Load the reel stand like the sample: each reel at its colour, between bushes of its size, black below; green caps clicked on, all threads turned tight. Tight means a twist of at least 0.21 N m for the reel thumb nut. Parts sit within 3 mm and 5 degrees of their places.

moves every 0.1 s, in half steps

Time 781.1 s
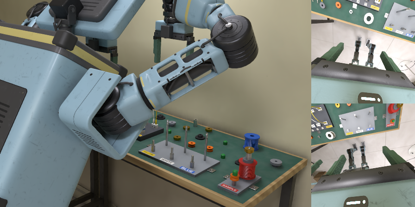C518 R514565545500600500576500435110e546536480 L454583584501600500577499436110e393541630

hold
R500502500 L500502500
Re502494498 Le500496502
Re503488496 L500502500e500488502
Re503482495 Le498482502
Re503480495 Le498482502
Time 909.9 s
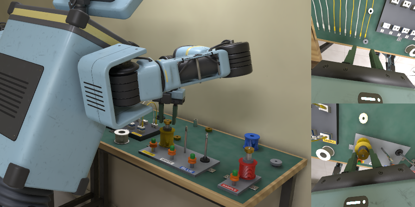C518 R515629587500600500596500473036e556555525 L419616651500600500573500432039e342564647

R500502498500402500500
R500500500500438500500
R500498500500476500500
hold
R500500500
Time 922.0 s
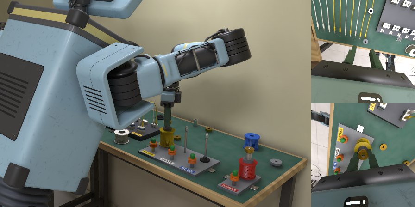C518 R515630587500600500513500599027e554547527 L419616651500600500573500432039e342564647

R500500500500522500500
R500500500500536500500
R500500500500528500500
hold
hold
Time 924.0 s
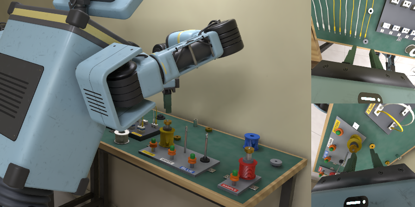C518 R515619596509600502486500599040e549542533 L419616651500600500573500432039e342564647

R496492538501464494500
R498494540501464494500
R498494540504464493500
R498496540504464493500
R498496542505464493500
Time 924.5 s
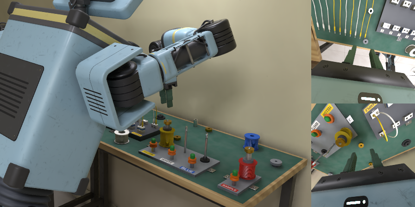C518 R514617606514599507456500590040e545543539 L419616651500600500573500432039e342564647

R495496544505464495500
R497496544505464495500
R497498544505464495500e486504518
R495498544505464495500e486504518
R495496546507464495500e489508516
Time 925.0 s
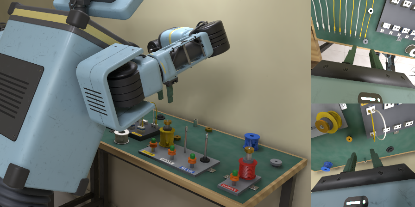C518 R513616619515598516426500568040e541544544 L419616651500600500573500432039e342564647

R495498546507464495500e489506514
R497500546507464495500e491510513
R495498546507464495500
R495498546507464497500
R493498546509464498500
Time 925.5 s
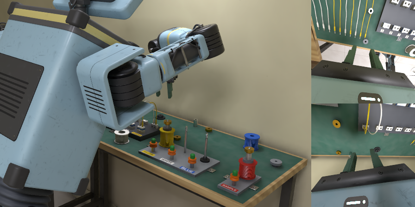C518 R512616631511596526408500539040e538548549 L419616651500600500573500432039e342564647

R493500547509462498500
R493500547509462498500
R493498546508464500500
R493498546508464500500
R493498546508464500500
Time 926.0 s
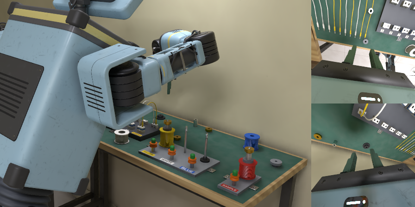C518 R510616644502593536400500506040e536554553 L419616651500600500573500432039e342564647

R493498546508464500500
R493500544508464502500
R494500540508468502500
R493498533506474501500
R495498524504482501500
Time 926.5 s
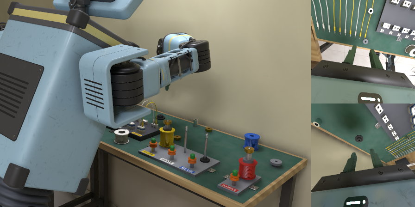C518 R509615654490591540403500478040e531560558 L419616651500600500573500432039e342564647

R497498514502488500500
hold
R500500502
hold
hold
hold
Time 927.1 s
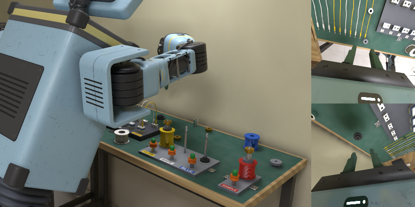C518 R509615657487591540404500471040e530562559 L419616651500600500573500432039e342564647

B506505500
B515514500
B523521500
B526524500
R499504504500498500500 B523521500
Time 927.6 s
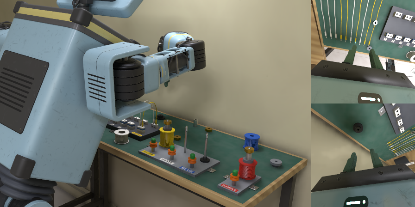C518 R509616670487591540404500470040e530562570 L419616665500600500573500432039e342564658

B515513500
hold
hold
hold
hold
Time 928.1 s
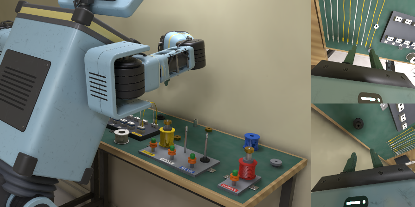C518 R509615672487591540405500470040e530562575 L419616667500600500573500432039e342564663

hold
hold
R500498498
hold
hold
hold
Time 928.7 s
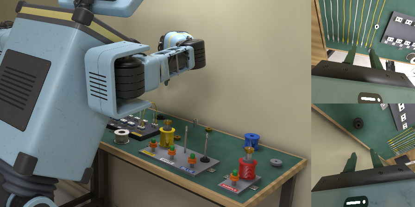C518 R509615673487591540405500470040e530562575 L419616667500600500573500432039e342564663

R502510498500496500500
R503522496500488500500
R503540495500480500500
R503554495500472500500
R503564495500468500500
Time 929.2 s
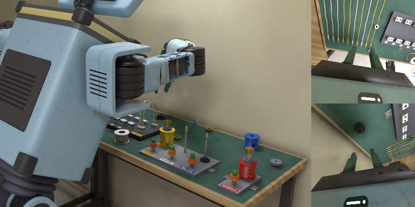C518 R510625672480591537411500454040e531567575 L419616667500600500573500432039e342564663

R501566496500466500500
R499564496500468500500
R499562496500468500500
R500556498502472498500
R498546498502478500500
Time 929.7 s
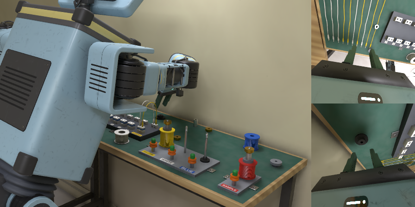C518 R510641671471591531428500431040e526579577 L419616667500600500573500432039e342564663

R498530498500484500500
R498518500500490500500
hold
hold
hold
hold
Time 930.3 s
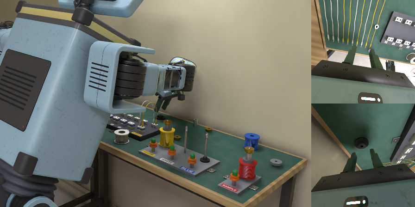C518 R509644670469590529432500427040e523582579 L419616667500600500573500432039e342564663

R502516500
R502532500
R500538498
R502530498
R502516500
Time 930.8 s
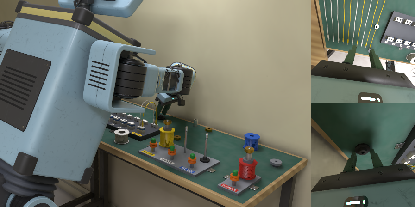C518 R510651670469590529432500427040e520586579 L419616667500600500573500432039e342564663

hold
R498500500
R500500500500500498460
hold
R500500500
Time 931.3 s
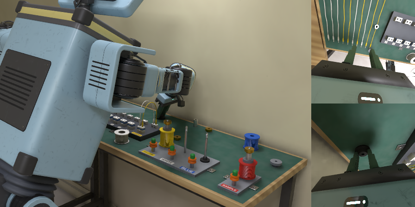C518 R510652670469591529432501427026e520586579 L419616667500600500573500432039e342564663

hold
hold
hold
R501488496500496500500
R502474490500490500500
R507462473500478500500
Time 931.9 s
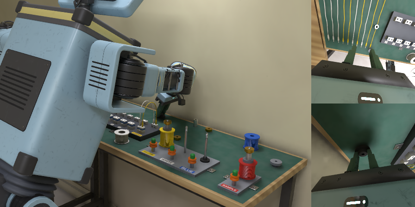C518 R510649669469591528435501424026e522585578 L419616667500600500573500432039e342564663

R511458453500468502500
R514460438498464502500
R516464430498462500500
R517466426500462500500
R520470422500462500500
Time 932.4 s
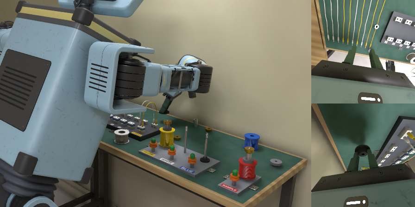C518 R513639653461591517462501408026e538580568 L419616667500600500573500432039e342564663

R520472420500462502500
R520474418498462502500
R523476417498462500500
R523476417500460500500
R521476414500460500500e536482450
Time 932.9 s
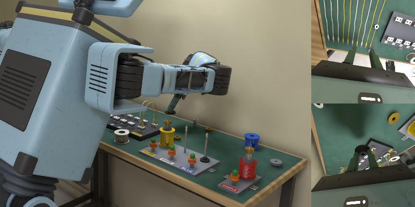C518 R519632631458591502496501400026e550577554 L419616667500600500573500432039e342564663

R523476415498462500500e533482449
R523476415498462500500e531484449
R523476415498462502500e529484449
R525476417498462502500
R524476419500462500500
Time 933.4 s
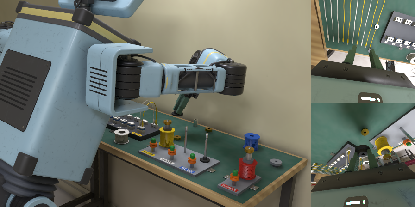C518 R524626611460591489528500404026e558573540 L419616667500600500573500432039e342564663

R523480417500462500500
R524480419500462500500
R524480419498462500500
R523482423498464500500
R521490435498468500500
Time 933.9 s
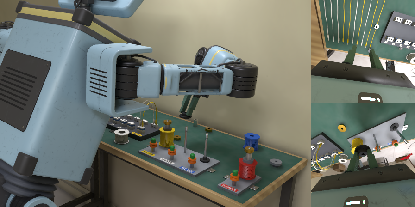C518 R531620587467591474562500421026e563570525 L419616667500600500573500432039e342564663

R516494448498472500500
R511500465500480500500
R505504483500488500500
hold
hold
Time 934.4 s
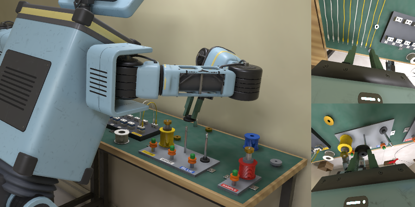C518 R533620579471591469574500432026e564570520 L419616667500600500573500432039e342564663

R500500500
hold
R500500498
R498502491e502492492
R493502482
R489504473
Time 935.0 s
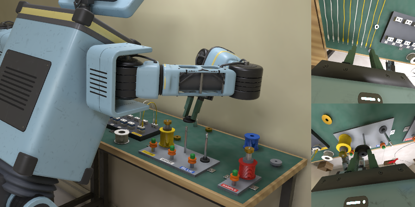C518 R532620577471591469574500432026e564569518 L419616667500600500573500432039e342564663

R486504469
R489504473
R493504482
R497506493
R500506498
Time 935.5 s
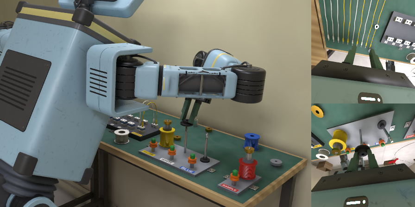C518 R530621571471591469573500432026e564570513 L419616667500600500573500432039e342564663

R500508500
R500512500
R500512500
R500510500
R500508500
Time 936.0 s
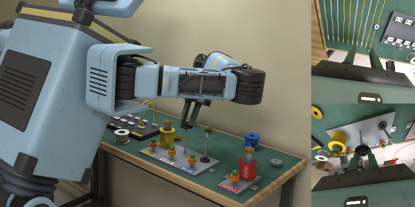C518 R530624571471591469573500432026e564571514 L419616667500600500573500432039e342564663

hold
hold
hold
R500508502
R500516502
R500520500
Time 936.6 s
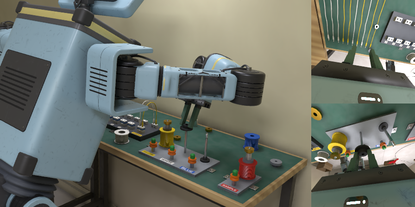C518 R530626571471591469573500432026e564572514 L419616667500600500573500432039e342564663

R500520500
R500512500
hold
R500500500
hold
R500502500
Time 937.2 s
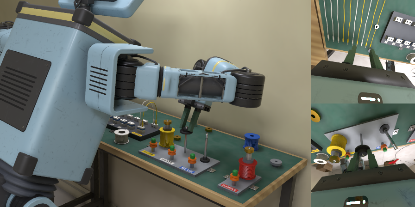C518 R530629571471591469573500432026e564574514 L419616667500600500573500432039e342564663

R500518500
R500538500
R500560500
R500572500e495528505
R500566500e495524505
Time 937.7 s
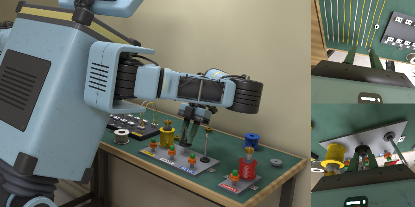C518 R530642571471590468574500432026e563579515 L419616667500600500573500432039e342564663

R500546502e497516504
R500532500
R500522500
R500512500
hold
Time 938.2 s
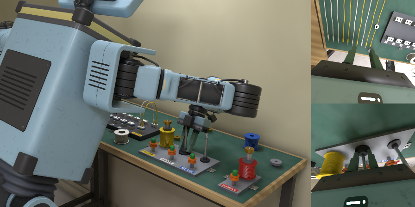C518 R530649571471591469574500432026e563582515 L419616667500600500573500432039e342564663

hold
R500500500500500500512
hold
hold
hold
R500490500
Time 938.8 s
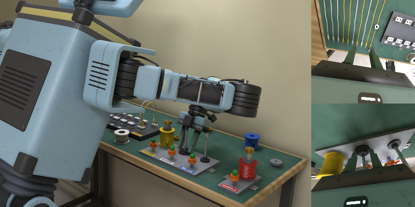C518 R530649571472591469573500432038e563582515 L419616667500600500573500432039e342564663

R502474500502500498500
R523458509507504495500
R555450519510506490500
R582454529513508488534
R597466536515508487500
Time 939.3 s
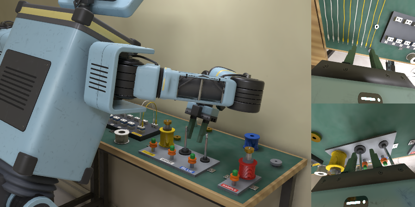C518 R538640574475594475572500430038e564577512 L419616667500600500573500432039e342564663

R605478535513508486500e502478500
R607484536513506486500e501482506
R605488537513506486500e500490512
R607492538511506486500e498492518
R607494538511508486500e498492528
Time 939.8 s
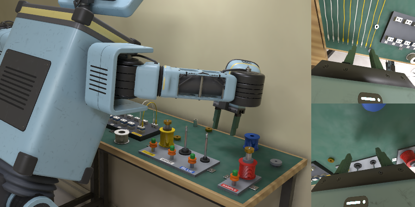C518 R569634584487598489566500425072e564573515 L419616667500600500573500432039e342564663

R607496538511508486500
R599502534513506486500
R588508530511506486500
R565514521509506487500
R540516516506504491500
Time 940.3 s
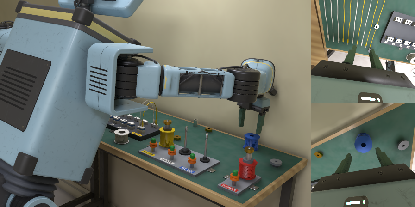C518 R593635592498600498561500421072e563573523 L419616667500600500573500432039e342564663

R519514508503502495500
R505508503
hold
hold
hold
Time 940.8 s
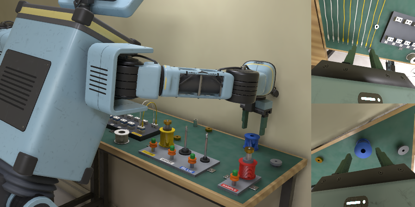C518 R596637593500600500560500420072e563574524 L419616667500600500573500432039e342564663

R500514500
R500528500
R500538500
R500542500
R498536500
